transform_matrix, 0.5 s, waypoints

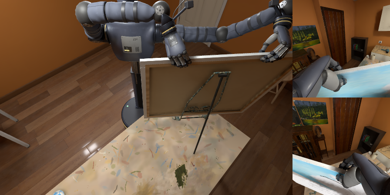R 420 292 779, -7 53 -84, 100 8 -3, 9, tips 16 34 124, 21 57 125, 4 58 125, -13 58 121, -27 57 109. L 386 622 772, 32 -49 -81, -94 -25 -22, 10, tips 15 -30 124, 20 -54 125, 4 -55 125, -13 -56 121, -29 -60 108. Camera 928 151 1237, -56 -5 -83, -5 100 -3
right matrix: -0.052 0.996 -0.074 0.420 0.842 0.084 0.533 0.292 0.537 -0.035 -0.843 0.779; gripper: 0.009; thumb: 0.016 0.034 0.124; index: 0.021 0.057 0.125; middle: 0.004 0.058 0.125; ring: -0.013 0.058 0.121; little: -0.027 0.057 0.109
left matrix: 0.093 -0.944 0.316 0.386 -0.834 -0.247 -0.493 0.622 0.543 -0.218 -0.811 0.772; gripper: 0.010; thumb: 0.015 -0.030 0.124; index: 0.020 -0.054 0.125; middle: 0.004 -0.055 0.125; ring: -0.013 -0.056 0.121; little: -0.029 -0.060 0.108

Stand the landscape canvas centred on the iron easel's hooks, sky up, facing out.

right matrix: -0.036 0.997 -0.073 0.419 0.837 0.070 0.543 0.292 0.547 -0.042 -0.836 0.740; gripper: 0.000; thumb: 0.024 0.066 0.108; index: 0.020 0.045 0.120; middle: 0.005 0.054 0.123; ring: -0.013 0.055 0.120; little: -0.028 0.052 0.107
left matrix: 0.129 -0.922 0.365 0.389 -0.827 -0.303 -0.473 0.621 0.547 -0.240 -0.802 0.733; gripper: 0.000; thumb: 0.027 -0.069 0.105; index: 0.020 -0.043 0.120; middle: 0.004 -0.052 0.124; ring: -0.012 -0.054 0.121; little: -0.029 -0.056 0.108
